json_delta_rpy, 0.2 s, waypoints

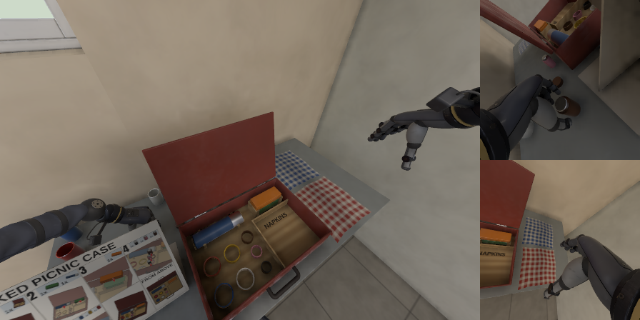R 449 -414 469, 0 0 -100, 100 0 0, 96, tips 15 -12 123, 21 106 124, 4 106 125, -13 107 122, -28 104 102. L 460 364 66, 0 -1 -100, -32 95 -1, 39, tips 15 -9 124, 15 -84 125, 6 -44 74, -10 -41 66, -21 -39 60. Base. Head -3 42. Camera 134 -4 732, 75 -4 -67, -5 -100 0

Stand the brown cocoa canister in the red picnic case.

{"right": {"position": {"x": 0.5, "y": 0.3, "z": -0.2}, "rotation": {"roll": 0.0, "pitch": 0.0, "yaw": 0.4}, "thumb": {"thumb_x": 0.0, "thumb_y": 0.1, "thumb_z": 0.0}}, "left": {"position": {"x": 0.1, "y": 0.0, "z": -9.1}, "rotation": {"roll": 0.1, "pitch": -0.1, "yaw": 0.0}, "thumb": {"thumb_x": 0.0, "thumb_y": -0.2, "thumb_z": 0.0}, "index": {"index_x": 0.0, "index_y": -0.2, "index_z": 0.0}, "middle": {"middle_x": 0.0, "middle_y": 0.1, "middle_z": -1.3}, "little": {"little_x": -0.1, "little_y": 0.2, "little_z": -1.6}}}
